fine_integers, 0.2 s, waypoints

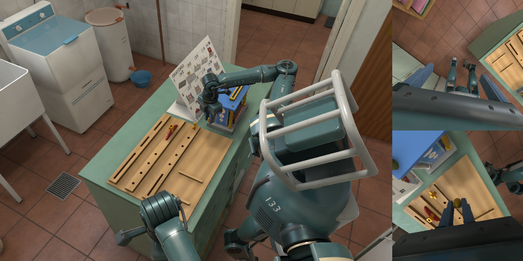R 232 -495 183, 1 0 -100, -58 82 0, 19. L 391 145 400, 0 0 -100, 0 -100 0, 110. Base. Camera 331 391 1108, -3 -66 -75, -100 5 -1
23155,-49512,18324,-9479,29891,27,1885,39094,14460,40024,31408,37,16,11000,0,0,0

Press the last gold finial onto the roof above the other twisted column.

18902,-52491,20324,-11826,29132,82,858,39096,14470,40022,31408,30,15,11000,-4,-5,0
